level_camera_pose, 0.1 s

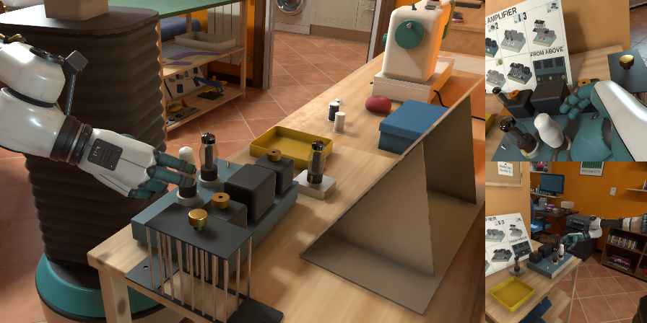R -103 340 621, 52 57 63, 77 0 -64, 51, tips 15 14 125, 24 79 125, 6 80 125, -10 40 66, -21 39 59. Base. Camera 1239, 1 47 88, 100 -2 0
R474585405552557563577500436051t500500500i500500500m500500500r500500500l500500500 B500500500

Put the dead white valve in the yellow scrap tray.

R477588409552557563577500436051t500499500
